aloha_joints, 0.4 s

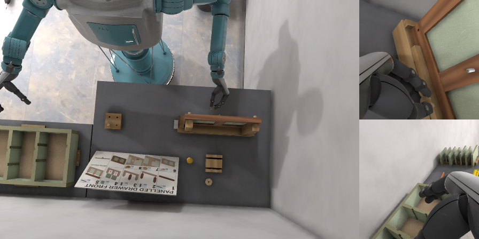R joints 38 39 -3 141 16 -115 113, 486 -339 1165, 78 29 -55, 26 -96 -13, 96, tips 15 -12 123, 21 106 124, 4 106 125. L joints -38 40 22 117 18 -23 137, 396 456 892, 86 -44 -25, -28 -82 50, 5, tips 15 -36 124, 24 -57 125, 6 -56 125. Torso joints 331. Base. Camera 637 298 2244, -12 0 -99, -5 100 0
[-0.657, 0.690, 0.379, 2.044, 0.310, -0.403, 2.387, 0.05, 0.015, -0.036, 0.124, 0.024, -0.057, 0.125, 0.006, -0.056, 0.125, 0.656, 0.685, -0.052, 2.459, 0.280, -2.001, 1.977, 1.00, 0.015, -0.012, 0.123, 0.021, 0.106, 0.124, 0.004, 0.106, 0.125, 0.331, 0.000, 0.000, 0.000]

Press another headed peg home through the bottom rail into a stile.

[-0.441, 0.461, 0.490, 1.760, 0.174, -0.265, 2.430, 0.00, 0.016, -0.045, 0.122, 0.022, -0.052, 0.124, 0.006, -0.053, 0.124, 0.659, 0.685, -0.052, 2.459, 0.281, -2.003, 1.977, 1.00, 0.015, -0.012, 0.123, 0.021, 0.106, 0.124, 0.004, 0.106, 0.125, 0.330, 0.000, 0.000, 0.000]
